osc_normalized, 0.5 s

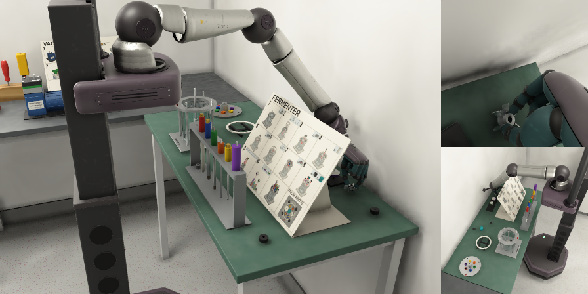R 669 -116 36, -17 -18 -97, 59 -80 5, 6, tips 15 33 124, 16 62 125, 7 45 63, -10 43 56, -22 42 51. Base. Camera -54 -1091 711, 26 86 -43, 96 -29 0

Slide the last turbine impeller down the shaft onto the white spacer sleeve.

[0.002, 0.001, 0.438, 0.000, 0.000, 0.000, 1.00, -0.004, -0.012, 0.008, -0.006, 0.019, 0.007, 0.000, 0.000, 0.000, 0.000, 0.000, 0.000, -0.002, 0.000, -0.006, 0.000, 0.000, 0.000]
